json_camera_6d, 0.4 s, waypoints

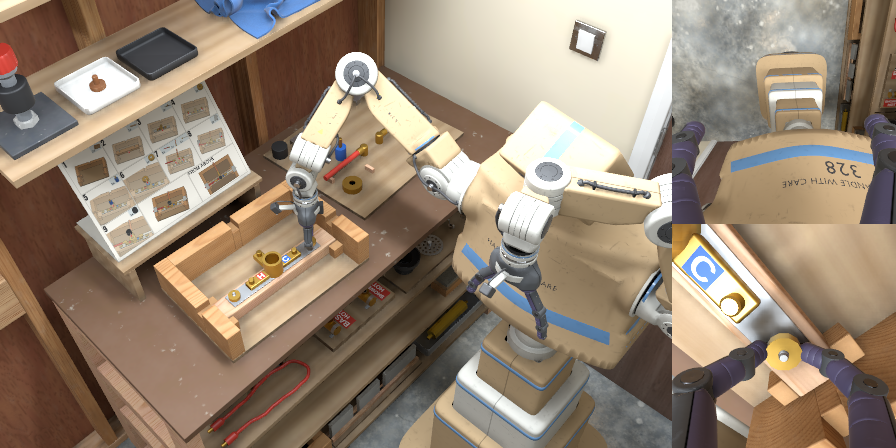R -66 40 1832, 4 67 74, 0 -74 67, 22, tips 0 -20 146, 0 19 146. L 301 150 1271, 5 67 74, -72 -49 49, 126, tips 0 75 146, 0 -74 147. Base. Camera 1446, -4 -67 -74
{"right": {"position": [-0.066, 0.040, 1.832], "rotation": [-0.999, 0.027, 0.032, 0.002, -0.739, 0.673], "gripper": 0.022, "thumb": [0.000, -0.020, 0.146], "index": [0.000, 0.019, 0.146]}, "left": {"position": [0.301, 0.150, 1.271], "rotation": [-0.696, 0.550, -0.461, -0.716, -0.492, 0.495], "gripper": 0.126, "thumb": [0.000, 0.075, 0.146], "index": [0.000, -0.074, 0.147]}, "base": [0.000, 0.000, 0.000]}

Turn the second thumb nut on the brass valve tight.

{"right": {"position": [-0.066, 0.040, 1.832], "rotation": [-0.660, -0.533, 0.530, 0.750, -0.510, 0.421], "gripper": 0.007, "thumb": [0.000, -0.005, 0.141], "index": [0.000, -0.002, 0.138]}, "left": {"position": [0.301, 0.150, 1.271], "rotation": [-0.696, 0.551, -0.460, -0.716, -0.492, 0.495], "gripper": 0.126, "thumb": [0.000, 0.075, 0.146], "index": [0.000, -0.074, 0.147]}, "base": [0.000, 0.000, 0.000]}
